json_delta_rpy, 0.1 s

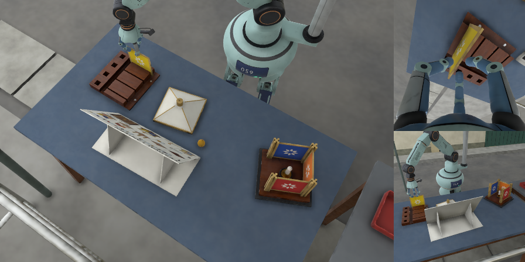R 181 -506 158, -3 0 -100, 96 -27 -3, 28, tips 0 -22 147, 19 11 147, -20 11 147. Base. Camera 1073 67 1404, -43 -14 -89, -31 95 0

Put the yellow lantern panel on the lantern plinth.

{"arm": {"position": {"x": -0.2, "y": -0.3, "z": -4.3}, "grip": 0.05, "thumb": {"thumb_x": 0.0, "thumb_y": 9.5, "thumb_z": -3.0}, "index": {"index_x": -11.0, "index_y": -6.7, "index_z": -4.9}, "middle": {"middle_x": 12.0, "middle_y": -6.3, "middle_z": -5.0}}}
